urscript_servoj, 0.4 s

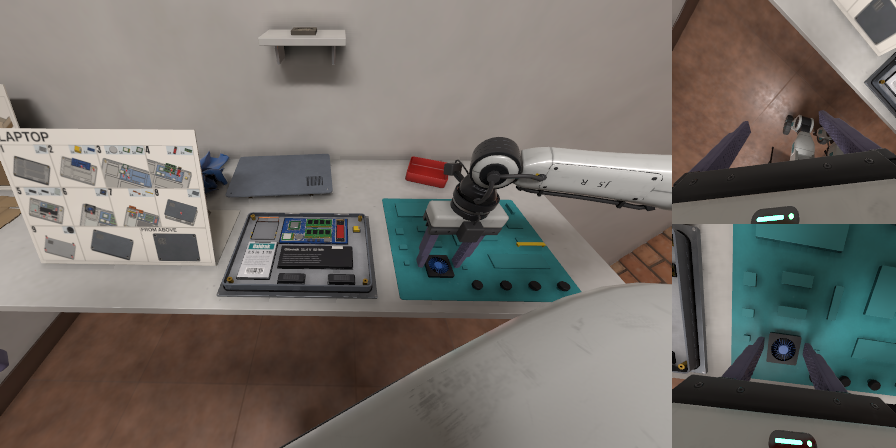R joints 83 87 -93 127 -96 82 65, 324 -375 823, 0 0 -100, -42 -91 0, 72. L joints 109 79 -84 126 -72 108 -106, 320 340 997, 0 0 -100, 42 -91 0, 128. Torso joints 306. Base. Head -24 47. Camera 143 -32 1274, 62 -28 -73, -41 -91 0
servoj([1.4530, 1.5253, -1.6277, 2.2124, -1.6792, 1.4359, 1.1307]) # right
rq_move(111) # right
servoj([1.9086, 1.3870, -1.4632, 2.1963, -1.2533, 1.8867, -1.8462]) # left
rq_move(0) # left
set_torso([0.306])
set_base([0.000, 0.000, 0.0000])
set_head([-0.4198, 0.8190])

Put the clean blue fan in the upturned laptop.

servoj([1.4583, 1.5283, -1.6207, 2.2150, -1.6714, 1.4442, 1.1292]) # right
rq_move(151) # right
set_base([0.000, 0.000, -0.0004])
